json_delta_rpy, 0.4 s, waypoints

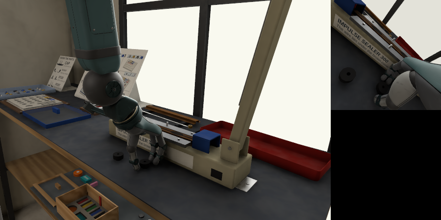R 31 -451 15, 0 0 -100, -9 -100 0, 37, tips 15 20 124, 24 73 125, 6 73 125. Base. Camera -354 -82 310, 63 -72 -28, -74 -67 3

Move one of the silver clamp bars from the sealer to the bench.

{"arm": {"position": {"x": 0.0, "y": -0.2, "z": 26.8}, "rotation": {"roll": 0.0, "pitch": -0.1, "yaw": 0.1}, "thumb": {"thumb_x": 0.0, "thumb_y": -0.2, "thumb_z": 0.0}, "index": {"index_x": 0.0, "index_y": 0.8, "index_z": 0.0}, "middle": {"middle_x": 0.5, "middle_y": -0.3, "middle_z": 0.0}}, "base": {"forward": 0.1, "left": 0.0, "turn_left": 0.0}}
